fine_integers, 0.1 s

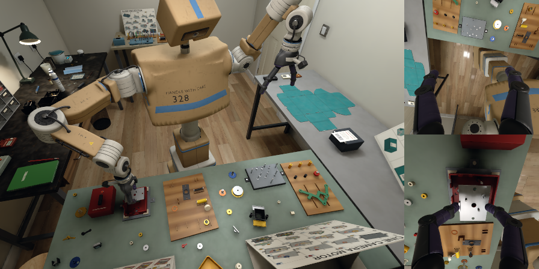R 295 -379 99, -4 0 -100, -98 21 4, 48, tips 0 -30 145, 0 34 147. L 297 279 478, 0 0 -100, 0 -100 0, 126, tips 0 75 146, 0 -74 147. Base. Camera 791 -258 888, -65 27 -71, 40 92 -1
29452,-37864,9887,19521,-24269,-391,4800,0,-3046,14538,0,3414,14694,29681,27942,47835,31409,-13,-40,12610,0,7457,14601,0,-7408,14653,0,0,0

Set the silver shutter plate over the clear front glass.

27873,-38461,9835,19465,-24155,-559,3332,0,-1029,13873,0,-186,13294,29698,27954,47838,31404,-6,-20,12610,0,7457,14601,0,-7408,14653,10,12,-3
